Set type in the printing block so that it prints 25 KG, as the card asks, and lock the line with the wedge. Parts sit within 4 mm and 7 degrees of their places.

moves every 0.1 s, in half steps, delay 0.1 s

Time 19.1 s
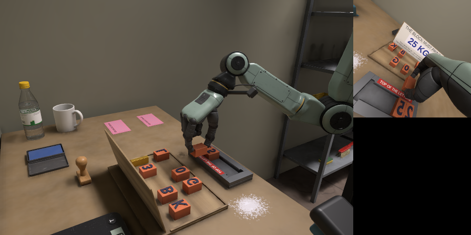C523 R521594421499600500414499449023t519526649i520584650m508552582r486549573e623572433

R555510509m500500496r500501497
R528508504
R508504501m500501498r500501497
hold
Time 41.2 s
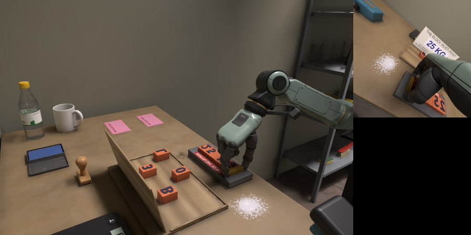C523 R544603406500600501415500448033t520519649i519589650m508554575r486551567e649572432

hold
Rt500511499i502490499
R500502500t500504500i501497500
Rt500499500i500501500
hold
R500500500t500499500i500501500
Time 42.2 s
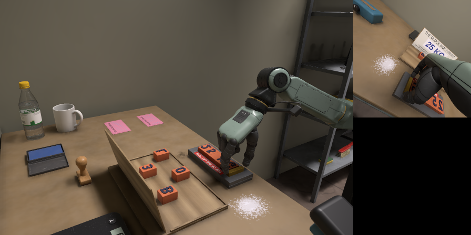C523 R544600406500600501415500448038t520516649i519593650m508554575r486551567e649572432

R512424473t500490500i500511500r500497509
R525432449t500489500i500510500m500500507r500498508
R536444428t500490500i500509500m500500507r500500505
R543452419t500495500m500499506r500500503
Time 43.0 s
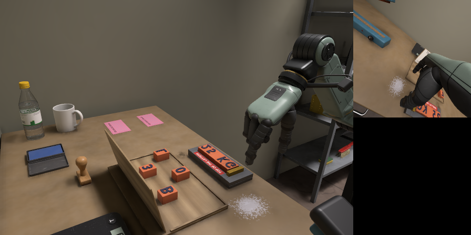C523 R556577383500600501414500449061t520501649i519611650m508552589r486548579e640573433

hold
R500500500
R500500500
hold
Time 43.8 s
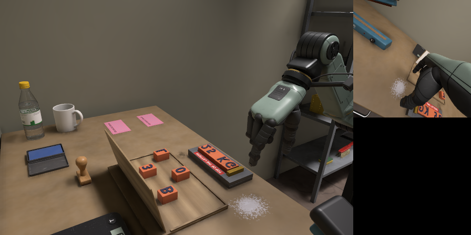C523 R557576381500600500414500449061t519501649i519611650m508552589r486548579e639573432

hold
hold
hold
hold
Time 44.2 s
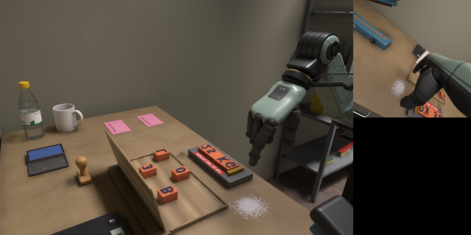C523 R557576381500600500414500449061t519501649i519611650m508552589r486548579e639573432

done
